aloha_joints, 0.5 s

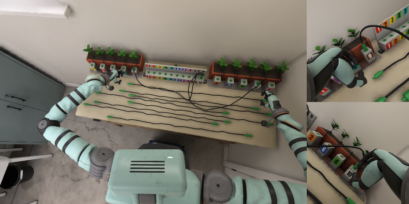R joints 87 107 -110 99 51 18 45, 529 -479 100, 47 20 -86, 85 15 50, 10, tips 15 23 91, 14 56 92, 6 36 62. L joints 53 90 -51 108 93 -39 48, 542 318 86, 8 -34 -94, -99 8 -11, 10, tips 14 -23 91, 14 -56 92, 5 -36 62. Torso joints 213. Base. Camera 195 -36 940, 25 15 -96, 18 -98 -10
[0.925, 1.572, -0.882, 1.885, 1.620, -0.674, 0.832, 0.13, 0.014, -0.023, 0.091, 0.014, -0.056, 0.092, 0.005, -0.036, 0.062, 1.527, 1.868, -1.915, 1.734, 0.890, 0.309, 0.782, 0.12, 0.015, 0.023, 0.091, 0.014, 0.056, 0.092, 0.006, 0.036, 0.062, 0.213, 0.000, 0.000, 0.000]

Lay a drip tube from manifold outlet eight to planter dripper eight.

[1.104, 1.372, -1.005, 1.982, 1.267, -1.234, 1.289, 0.13, 0.014, -0.023, 0.091, 0.014, -0.056, 0.092, 0.005, -0.037, 0.062, 1.136, 1.776, -1.429, 1.668, 1.041, -0.242, 0.724, 0.12, 0.015, 0.024, 0.091, 0.014, 0.056, 0.092, 0.006, 0.036, 0.061, 0.215, 0.000, 0.000, 0.000]
